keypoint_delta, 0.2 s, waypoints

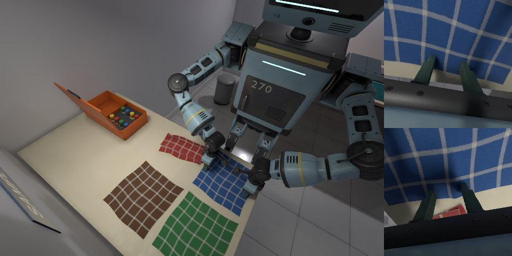R 133 817 476, -1 100 1, -58 0 -82, 48. L 313 817 343, 0 100 0, 59 0 81, 47. Base. Camera 831, 4 74 67, 100 -6 0

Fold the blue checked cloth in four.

R499503500498500496503500504 L500502500497500496503500504
